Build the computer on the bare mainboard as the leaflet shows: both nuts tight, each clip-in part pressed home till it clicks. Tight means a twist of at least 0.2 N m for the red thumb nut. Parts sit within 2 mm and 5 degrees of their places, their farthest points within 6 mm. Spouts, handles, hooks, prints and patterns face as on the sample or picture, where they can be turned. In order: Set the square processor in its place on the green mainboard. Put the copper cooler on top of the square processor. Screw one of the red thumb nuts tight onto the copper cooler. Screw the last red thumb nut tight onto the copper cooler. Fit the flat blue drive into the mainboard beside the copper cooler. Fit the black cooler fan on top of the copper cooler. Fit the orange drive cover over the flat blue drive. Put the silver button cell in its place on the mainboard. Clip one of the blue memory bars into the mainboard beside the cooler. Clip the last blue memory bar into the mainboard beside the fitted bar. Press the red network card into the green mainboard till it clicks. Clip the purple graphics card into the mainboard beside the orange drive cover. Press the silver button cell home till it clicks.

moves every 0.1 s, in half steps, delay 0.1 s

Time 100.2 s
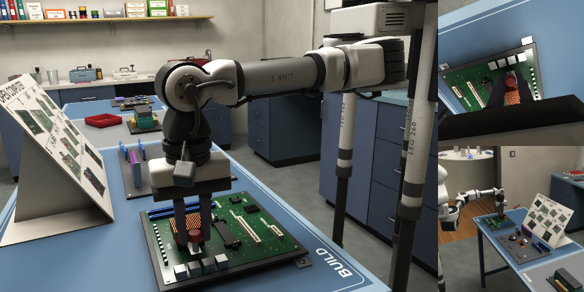C518 R486575361500600500404500472024e567516401

hold
R500500500500526500500
R500500500500572500500
R500500500500606500500
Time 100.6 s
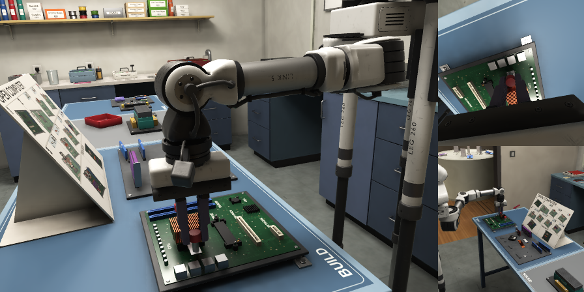C518 R486575361500600500402500479018e567516401

R500500500500616500500
R500500500500618500500
R498502500500620500500
R498502500500620500500
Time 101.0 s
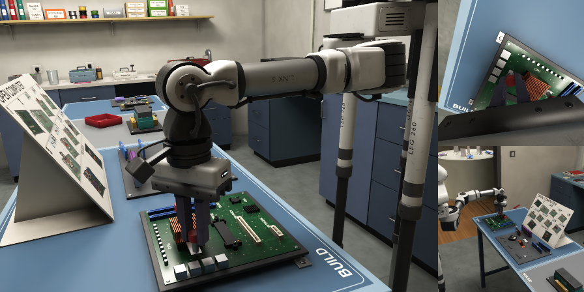C518 R487575361500600499417500556017e568517401

R498502500500620500500
R498502500500620500500
R498502500502620500500
R496502502502620500500
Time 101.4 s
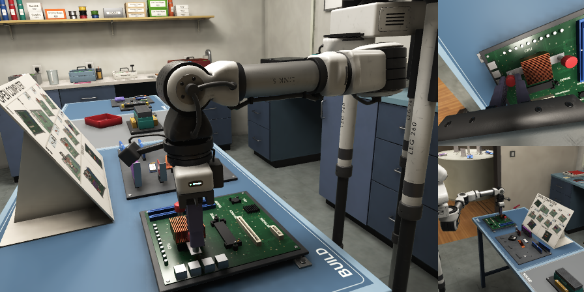C518 R487575361500600499490501599017e568518401

R496502502500620500500
R496502502500622500500
R499502504500622500500
R499502504500622500500
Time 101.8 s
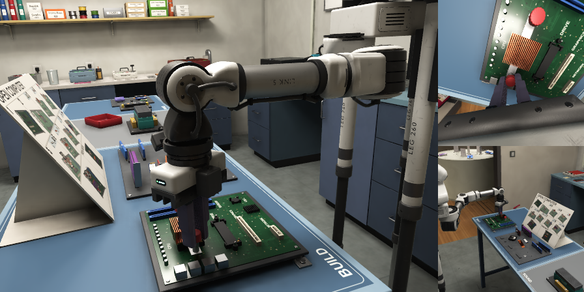C518 R487575360500600499569501572018e568519401

R500502502502622498500
R500502500500622498500
R500502500500622500500
R500502500500622500500
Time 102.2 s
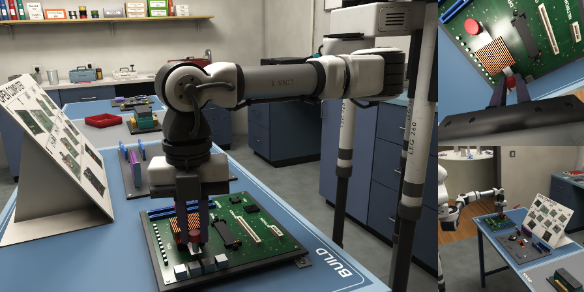C518 R486575361500600499598500482018e568520401

R498502500500622500500
R498502500500596500500
R498502502500550500500
hold
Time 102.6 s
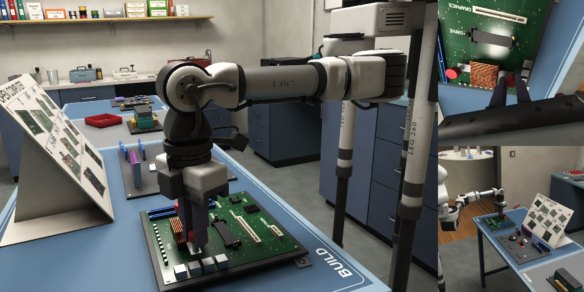C518 R486575361500600499564500424018e568520401

hold
R498502500502502500510
R498502500502502500507
hold
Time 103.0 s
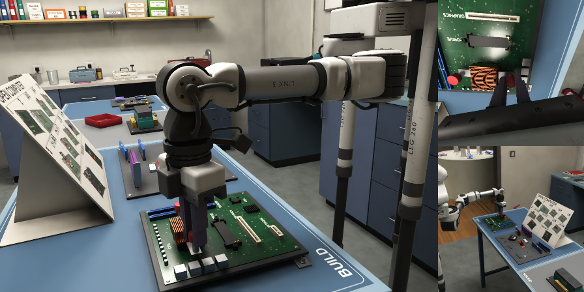C518 R486575361500600499559500420017e568520401

R498502502500502500500
hold
hold
R502496498
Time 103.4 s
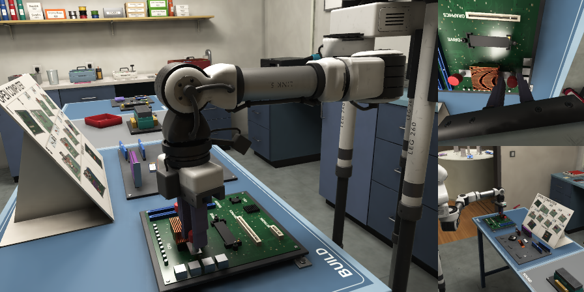C518 R486575361500600499559499419024e568520401

R500486500
R498474502
R497462506500498500500
R494458517502494498513
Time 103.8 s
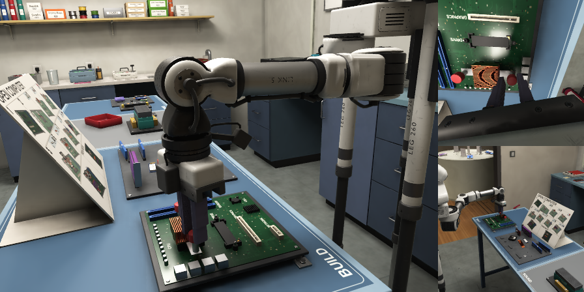C518 R486572361500600500559500419024e568519401

R482468551503484496500
R468486585505474495500e490496503
R459496608507466493500e482504504
R457500618509462493500
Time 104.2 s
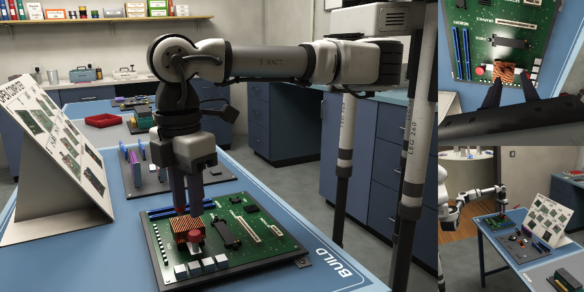C518 R483566372502600502567500426037e566516402

R457502622509462493500
R455504623509462493500
R455504623511462495500
R455502623512462497500
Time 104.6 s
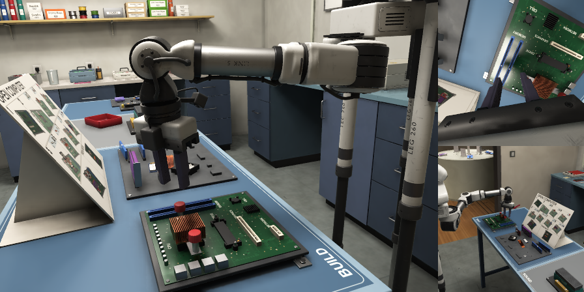C518 R472566401506599510587499451037e558517404

R453500623512462497500
R453500623512462497500
R453502623512460497500
R453504623512460498500
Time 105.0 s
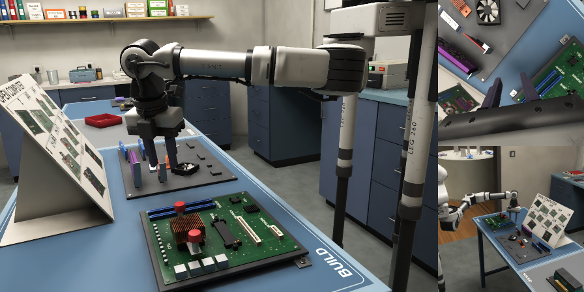C518 R464566425505598519597500474037e551518406

R453508621512462500500
R453512621512462500500
R453518619512462500500
R454526613510464501500
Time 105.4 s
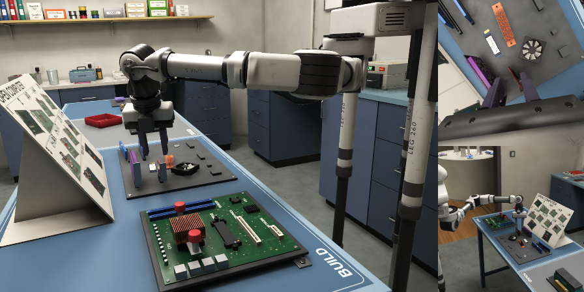C518 R454568452499596528600500503037e541520411

R463536589508472503500
R474542564506480503500
R486542532504488501500
R495536511
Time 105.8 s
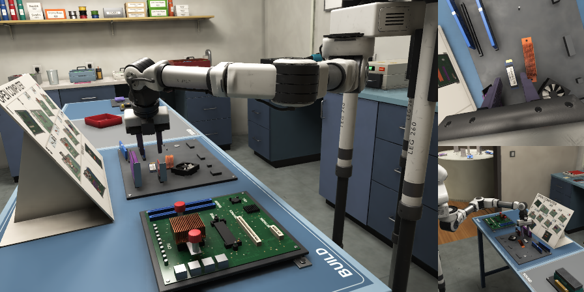C518 R447575472492594533597500524037e534524415

R500522502
hold
hold
hold
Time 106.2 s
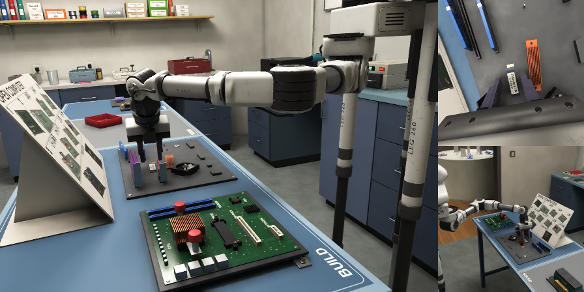C518 R446580473491594533597500526037e533526415

hold
hold
R500498498
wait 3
R500510500
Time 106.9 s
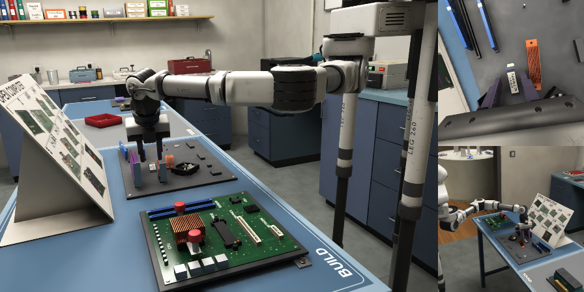C518 R446580473491594533597500526037e533526415

R502518500498500500500
R502522500
R500520500
R500514500
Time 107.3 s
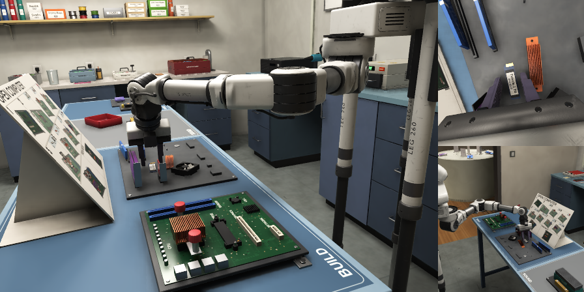C518 R446584473491594533597500526037e533528415

R500508500500500500463
hold
hold
hold
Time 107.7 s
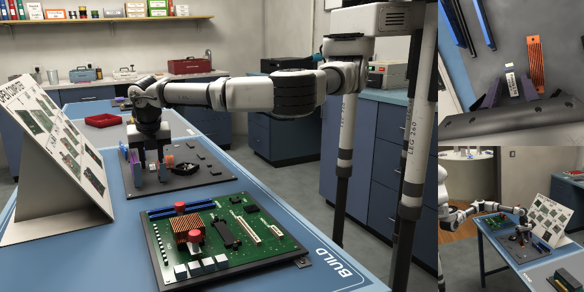C518 R446585473491594533597500526037e533528415

hold
hold
R500498500
R500484498500498500500
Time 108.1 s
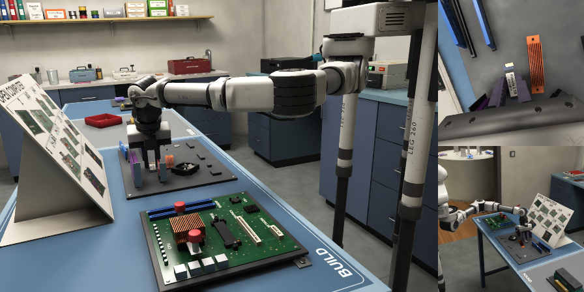C518 R446585473491594533597500526020e533528415

R501462494500494500500
R509438479500480500500
R519424461500462500500
R527436444500446500500
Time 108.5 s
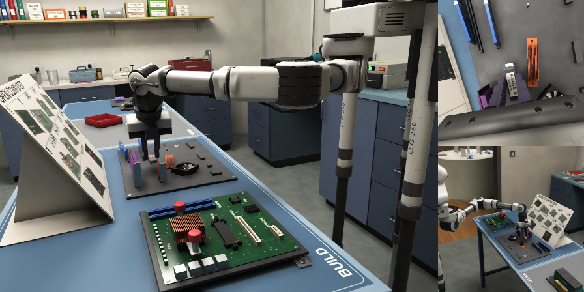C518 R447575470487594531593500536020e536524414

R530460436500438500500
R532478431502434500500
R533488429502434500500e574460477
R535494427500434500500e568458483
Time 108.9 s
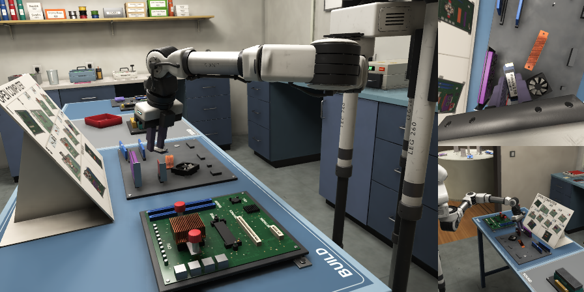C518 R454567456475594523567500575020e550515407

R535496429500432500500e563462488
R535498429500432500500e559468490
R535500427500434500500
R537500427500434500500
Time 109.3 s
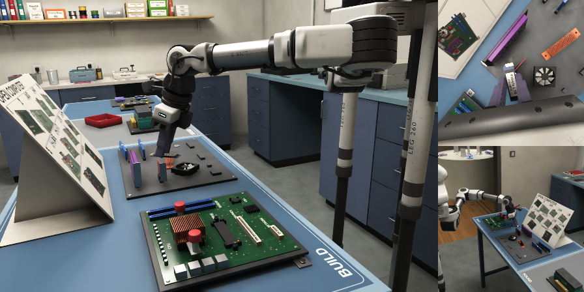C518 R462567438466594506516500599020e567505403

R537500429500432500500
R537500429500432500500
R539500426500432498500e532490500
R541500428500434498500e530508494
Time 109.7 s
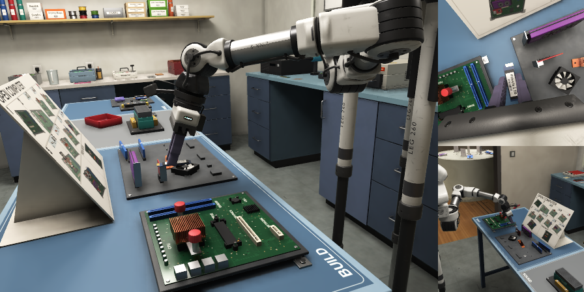C518 R469567424467594491472500596020e574500404

R541500428500434500500e524498499
R542500430500432500500e521484503
R542500430500432500500e515486504
R542500430500432498500e513514494
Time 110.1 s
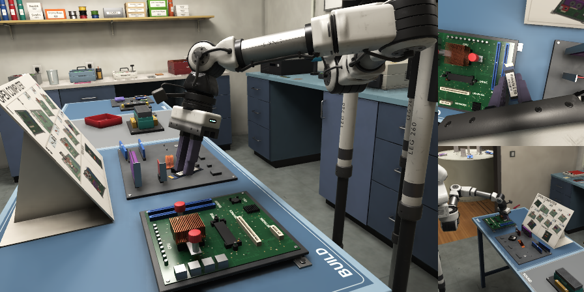C518 R478567409476594476429500571020e580500404

R544500430500432498500e509520493
R544504432500434500500
R544508432498434500500
R544516434498432498500
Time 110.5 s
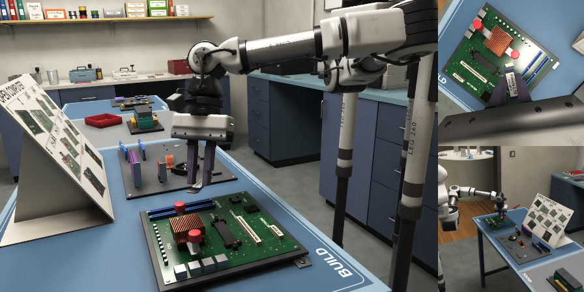C518 R487567393490594468404500528020e582502403

R542524436500434498500
R541532438500438500500
R537540445500444500500
R525540462500462500500
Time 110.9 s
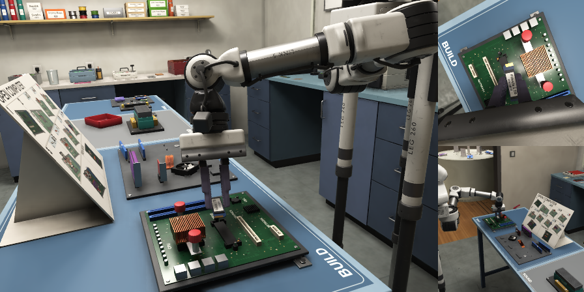C518 R496573379507594467402500479020e582503402

R512534482498482500500
R503520496498492500500
R500506500500498500500
hold
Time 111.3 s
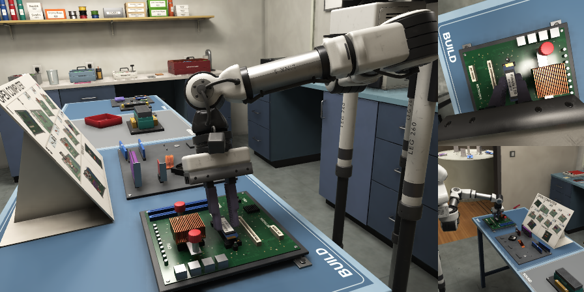C518 R499579376512594468406500466020e580506401

hold
R498502500502500500500
R498506502
R500510502502500500500
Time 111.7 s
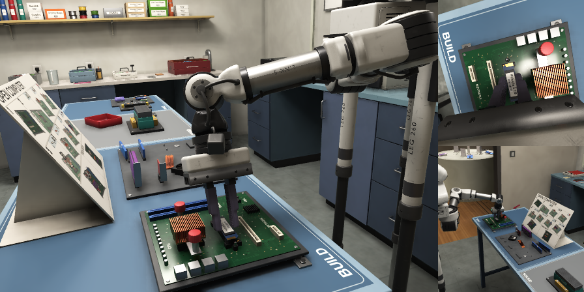C518 R499579376512594469406501466020e580507401

R500510500
R500510500
R500512500
R502520500502500500500
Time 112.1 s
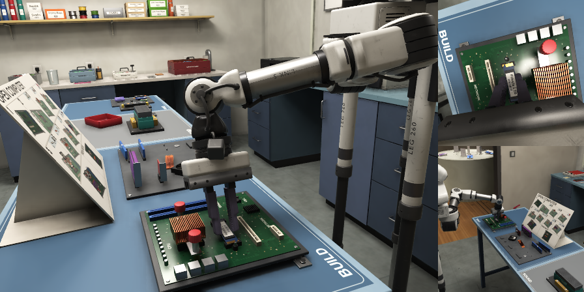C518 R499581376512594469406501466020e580508401

R502530498
R502538498
R504546498506500497500
hold
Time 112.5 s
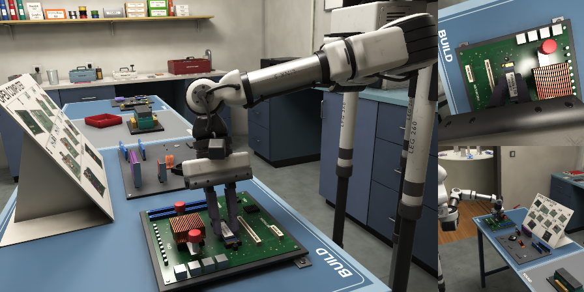C518 R499581376511594469406500466020e580508401

hold
R502534498
R502522500504500498500
R502512500502500500500
R500506500502500500512
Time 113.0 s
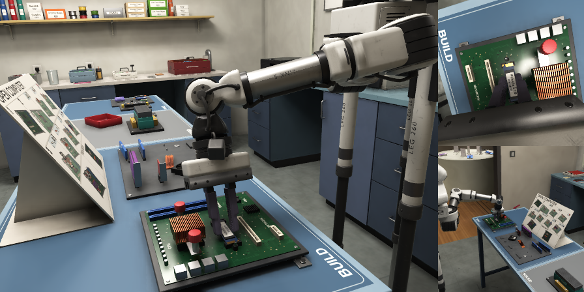C518 R499581376512594469406500466020e580508401

R500504500
hold
R500500500500500500500
R500496500
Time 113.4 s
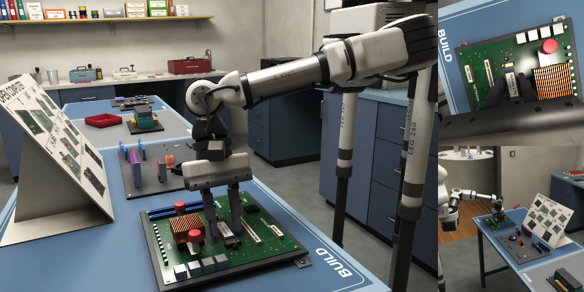C518 R499582376512595470406501466032e580508401

R500484500
R500468500
R499448506500502500500
R494436519498506498540
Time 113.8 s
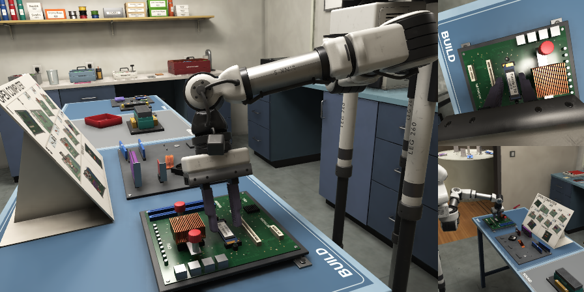C518 R499578376512594469406501466032e580506402

R481450555494516497500
R469472589490528497500
R463494606488532498500e476496503
R464506609486532498500e465520496
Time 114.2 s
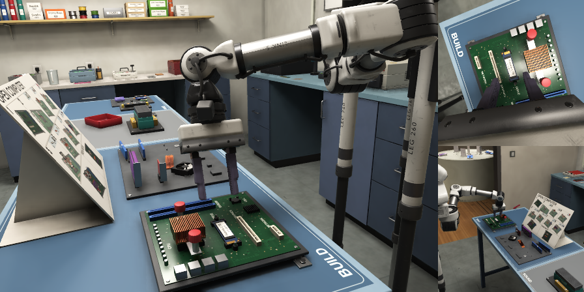C518 R495568387509593464403501478055e579499404

R462512610486534498500e456516500
R460514610486534500500
R460514612486534500500
R460514612486534502500
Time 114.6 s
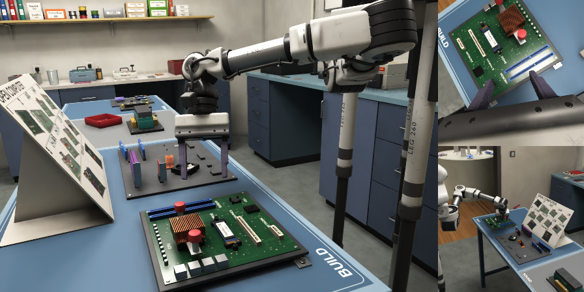C518 R487570411499588453400500503072e570501404

R460514612488532502500
R460512612488532503500
R462512610488532503500
R463512606488532503500
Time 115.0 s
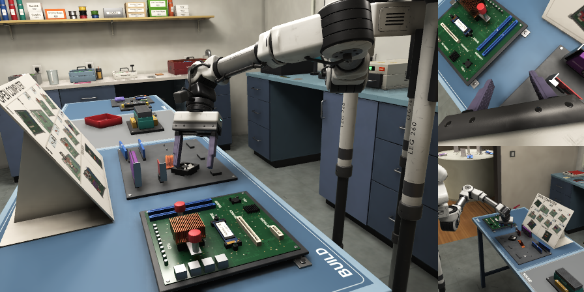C518 R479572435485583446404500527072e553500410

R467512591491528505500
R475514574493522505500
R484520548494514503500
R489520528498508500500
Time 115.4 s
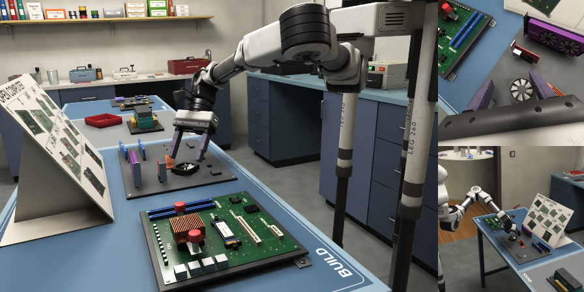C518 R472575455471578444411500546072e538501417

R495514511500504500500
hold
hold
R500500500
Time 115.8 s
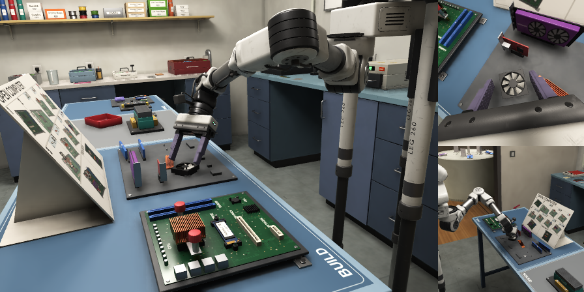C518 R471578459468577444413500550072e534502419

R500502500
R500510500
R498518502500498500500
R498522502
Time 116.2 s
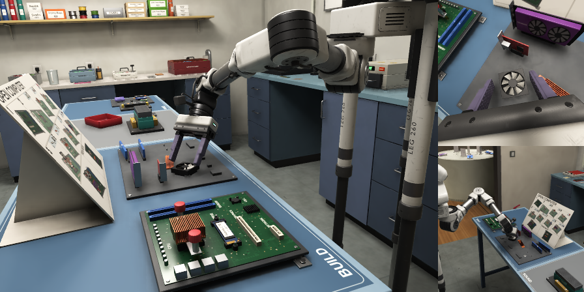C518 R471580459469577444413500550072e534503419

R500522500
R500514500
R500508500500500500460
R500504500500500500460
